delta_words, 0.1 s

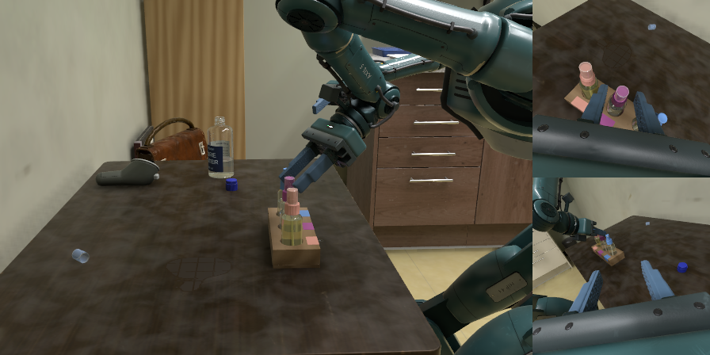R 144 204 1203, -50 25 -83, -85 1 52, 58. L 46 267 867, -71 62 -34, -43 0 90, 40. Base. Camera 1111, 0 29 96, 100 0 0

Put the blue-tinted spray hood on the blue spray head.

L up 1 tipaway 0 B500500500
